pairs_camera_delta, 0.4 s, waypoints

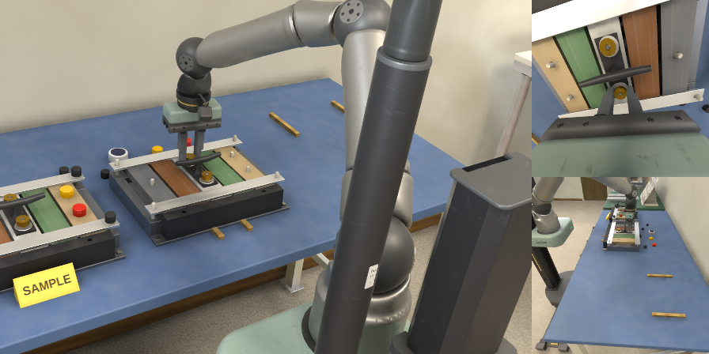R -161 -45 1451, -11 84 53, -90 14 -41, 22. Base. Camera 1592, 11 -85 -52

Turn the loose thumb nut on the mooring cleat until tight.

position x=+0 y=+0 z=+0 rotation rx=-0.6 ry=+4.7 rz=+2.9 grip=-13 | base forward=+0 left=+0 turn_left=+0.0
